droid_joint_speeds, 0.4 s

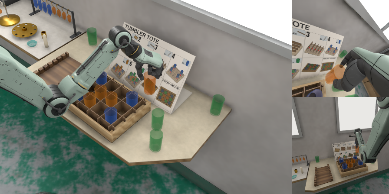R joints 15 22 104 -16 -92 21, 660 -191 230, 2 -1 -100, 75 -66 1, 31, tips 19 22 148, 20 90 150, 8 53 76, -14 51 68. Torso joints 752. Base. Camera -168 -810 1160, 55 43 -72, 64 -77 3

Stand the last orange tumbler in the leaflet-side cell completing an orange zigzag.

[-0.45, -0.22, 0.34, -0.34, -0.28, 0.40, 0.87, 0.000, 0.000, 0.000, 0.000, 0.000, 0.000, 0.000, 0.000, 0.000, 0.000, 0.000, 0.000, 0.000, 0.000, 0.000, 0.000]
